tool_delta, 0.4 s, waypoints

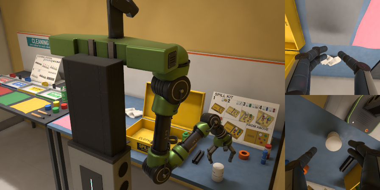R 389 791 1067, 0 100 0, -100 0 1, 79, tips 0 -49 145, 12 48 146, -12 47 146. L -235 694 1627, 9 98 15, -84 0 54, 26, tips 0 22 146, 12 -21 147, -12 -21 147. Base. Camera 1736, 0 38 93, 100 1 0

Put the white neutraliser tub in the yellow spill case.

R496502555500500500501t500500500i500500500m500500500 L500500500500500500501t500500500i500500500m500500500 B500500500
